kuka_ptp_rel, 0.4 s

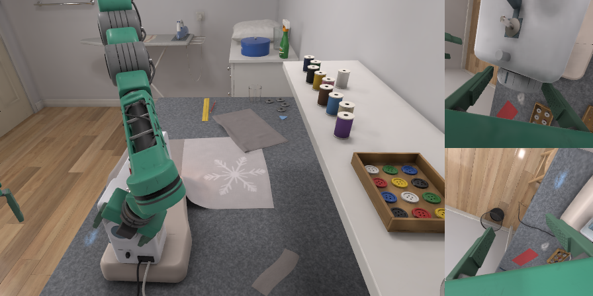R joints 1 -47 23 121 139 120 138, 228 -238 223, 0 0 -100, 0 100 0, 104. L joints -16 27 32 20 76 -136 25, 441 6 232, -54 -26 -80, 52 65 -56, 97. Torso joints 574. Base. Camera 936 -46 738, -69 47 -55, 58 81 -3

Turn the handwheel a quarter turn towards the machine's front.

L: PTP_REL {A1 -0.03, A2 0.05, A3 -0.08, A4 0.03, A5 -0.04, A6 0.04, A7 -0.01}
L: GRIP(57.5)
